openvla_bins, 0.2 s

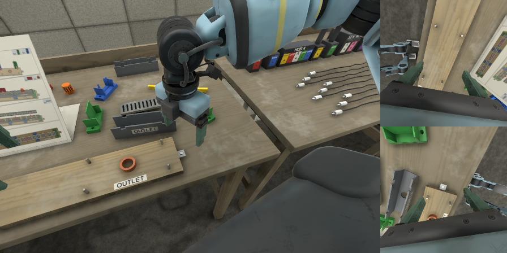R -17 10 426, 0 67 74, 77 47 -43, 94. L -368 70 334, 0 67 74, -41 -68 61, 95. Base. Head -30 48. Camera 426, 0 -67 -74

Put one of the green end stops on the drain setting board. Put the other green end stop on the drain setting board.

128 128 128 128 128 128 217 128 128 128 128 128 128 220 159 121 118 128 128
